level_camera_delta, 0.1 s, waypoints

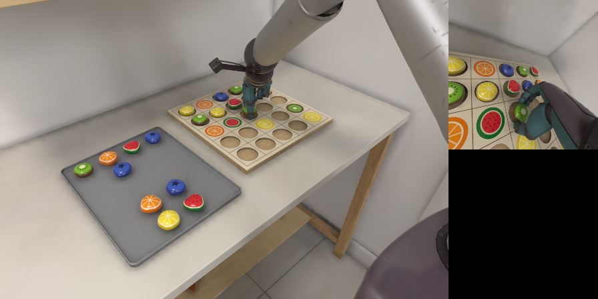R 72 474 773, 0 100 1, 5 -1 100, 36, tips 14 19 124, 24 70 125, 6 72 125, -10 42 56, -22 42 51. Camera 1256, 0 62 78, 100 0 0

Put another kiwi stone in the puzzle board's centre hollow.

R500500500500500500486t501508499i500497500m500495499r500500501l501499501
